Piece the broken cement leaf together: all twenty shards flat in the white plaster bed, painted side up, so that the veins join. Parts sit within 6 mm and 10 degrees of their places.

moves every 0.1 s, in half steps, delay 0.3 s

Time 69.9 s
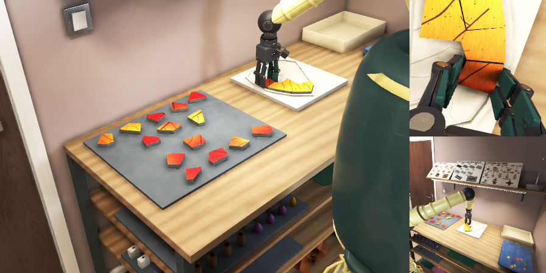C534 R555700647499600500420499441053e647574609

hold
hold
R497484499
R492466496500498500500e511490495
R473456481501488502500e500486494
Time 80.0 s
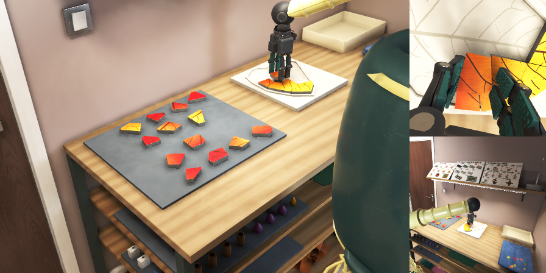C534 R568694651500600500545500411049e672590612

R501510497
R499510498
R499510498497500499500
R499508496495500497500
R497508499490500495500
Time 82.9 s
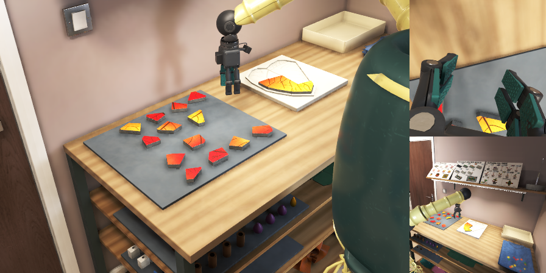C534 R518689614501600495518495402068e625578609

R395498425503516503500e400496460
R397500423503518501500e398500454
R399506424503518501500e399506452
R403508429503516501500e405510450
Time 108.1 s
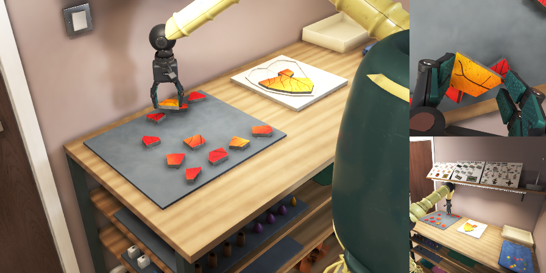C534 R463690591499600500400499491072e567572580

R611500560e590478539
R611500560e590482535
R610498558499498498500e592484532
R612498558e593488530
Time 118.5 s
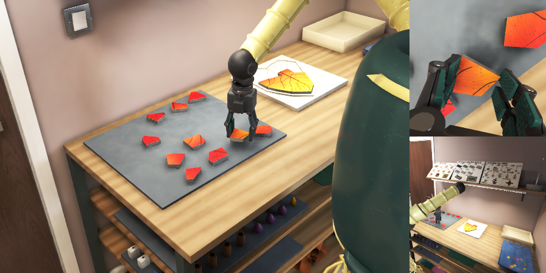C534 R524695551500600500594500467058e607567600

R561494611499524498500e605514520
R561498611502524499500e601516515
R561500611502524499500e596520512
R559500611501524497500e588520508
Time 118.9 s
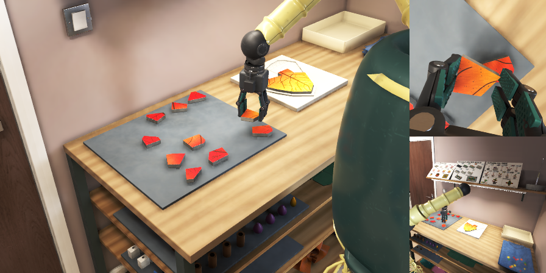C534 R536689572499600498589500454058e630567605

R561500611501524497500e583522506
R559502611502522499500e580524502
R562500613502522499500e573524500
R562500613502524499500e566524498
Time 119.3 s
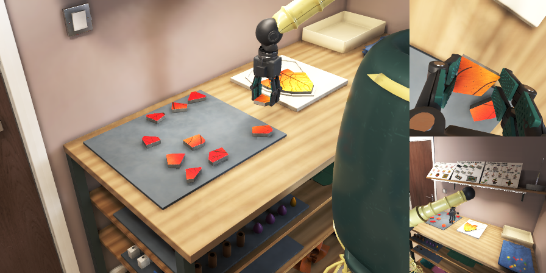C534 R549689596499600498579499439058e651572608

R559500611502524499500e560524498
R559500611501524497500e551522497
R560500613501524497500e543522497
R562500613501524497500e539524498
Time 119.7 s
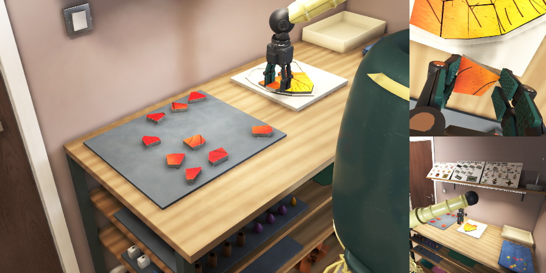C534 R563689621499600498567499426058e669577608

R560500613504524499500e531522499
R559502611504524499500e523518499
R558504606502522499500e515520502
R549508592502520499500e508518504
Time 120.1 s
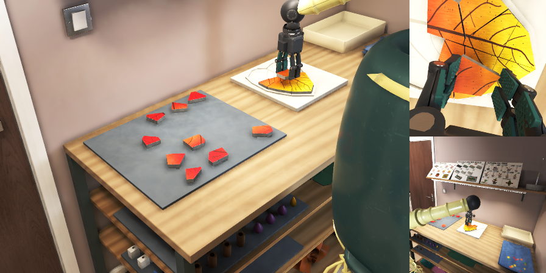C534 R576689645499600498553499415058e679583608

R540512576501518497500e498518507
R526518551501512497500e494512506
R512520526
R505512509
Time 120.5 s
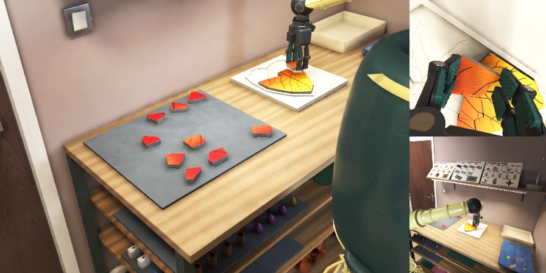C534 R588691666499600498539499408058e684588608

hold
hold
hold
hold
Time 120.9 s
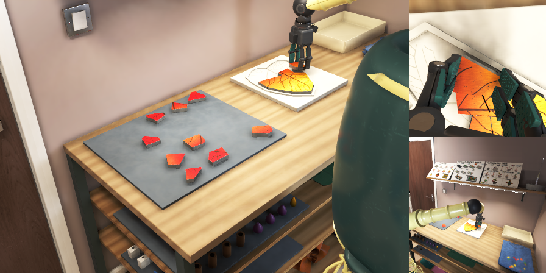C534 R591695672500600498536499407058e682590609

hold
R497498499
R497498497
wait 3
R499502498
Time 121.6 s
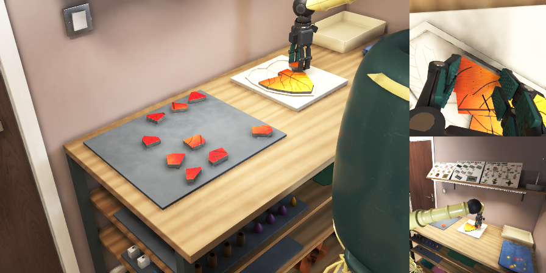C534 R591695672499600499536499407058e682590609

R499506498
R500510500
R500510500
R497508497498502501500
R496506495496500499500
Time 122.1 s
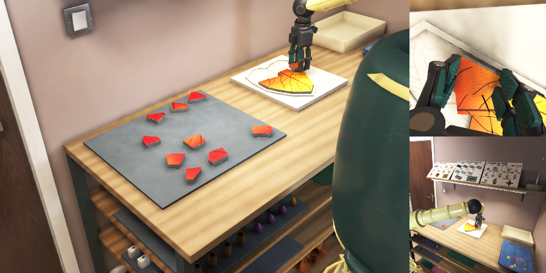C534 R590695671499600499536499407058e682590609

R497506499492500496500
R498508501490500495500
R498506501492500496500
R500502500495500497510
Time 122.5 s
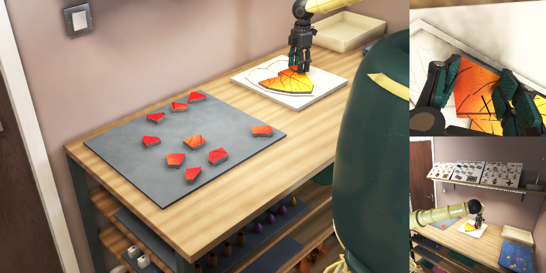C534 R590698671500600497536497407058e681591610

R499500498499500498509
R499500498500500500500
hold
hold
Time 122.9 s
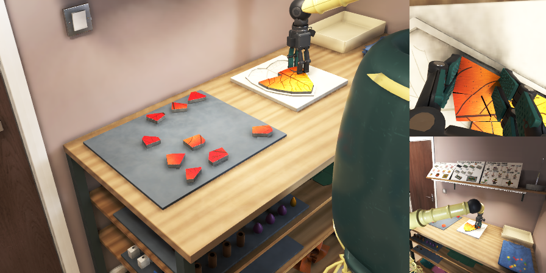C534 R590699671502600491535491407058e677591611

hold
R496484493502496499500
R490468482502490499513
R480458456503480501500e516484491
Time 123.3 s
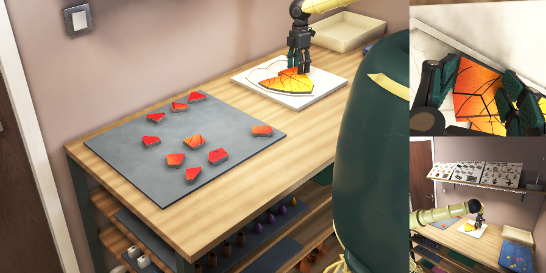C534 R590699671502600491536491407067e676591611

R471462432503472501500e520484490
R460472405501468502500e512480490
R451482389501468502500e502480493
R446490380501468502500e494482495
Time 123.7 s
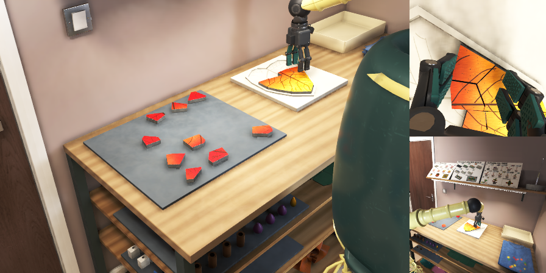C534 R588694667503600492543492410078e679589610

R448496378501468502500e482480497
R448498378501466502500e475478499
R446498379501466502500e467480502
R448498378501468502500e459478502
